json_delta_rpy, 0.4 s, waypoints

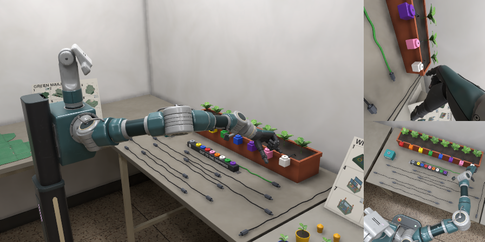R 710 -468 156, 16 -65 -75, 97 24 0, 72, tips 15 -12 123, 15 105 124, 6 44 75, -10 40 66, -22 39 60. Base. Camera -342 -1390 836, 51 78 -35, 83 -56 -4

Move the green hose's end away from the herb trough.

{"arm": {"position": {"x": -3.3, "y": 0.7, "z": -11.9}, "grip": 0.65, "thumb": {"thumb_x": 0.0, "thumb_y": 6.5, "thumb_z": 1.5}, "index": {"index_x": 0.0, "index_y": -12.0, "index_z": 2.0}, "middle": {"middle_x": 0.0, "middle_y": 0.1, "middle_z": 0.0}, "ring": {"ring_x": -0.1, "ring_y": 0.1, "ring_z": -0.2}, "little": {"little_x": 0.1, "little_y": 0.3, "little_z": 0.5}}, "base": {"forward": 0.1, "left": -0.1, "turn_left": 0.0}}
